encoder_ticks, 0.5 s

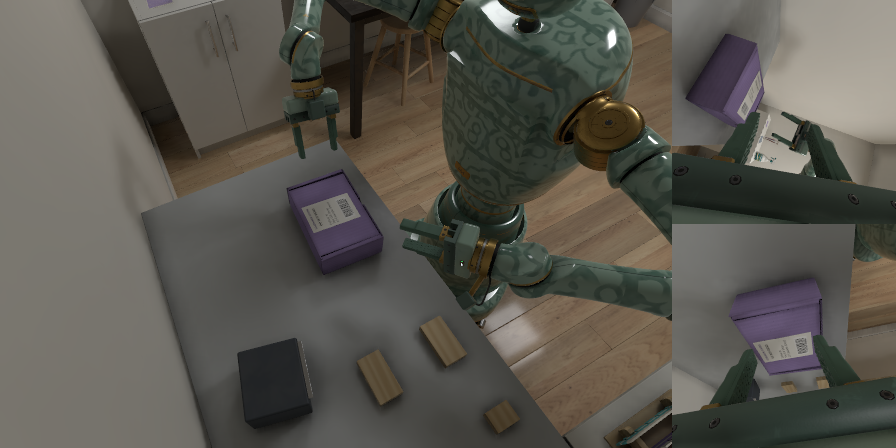R joints 126 39 -108 102 -83 71 130, 531 -99 156, 10 41 -91, -99 8 -7, 66. L joints 71 85 -72 130 -22 11 9, 487 200 168, 57 -81 -16, 16 -9 98, 55. Torso joints 240. Base. Camera 781 513 799, -24 -52 -82, -89 46 -3
3486,2490,818,3203,1100,2856,3529,66,2858,3014,1232,3527,1801,2172,2151,55,240,0,0,2048

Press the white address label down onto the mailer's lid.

3544,2604,802,3242,1115,2933,3433,66,2856,3014,1233,3526,1802,2172,2149,55,240,0,0,2048
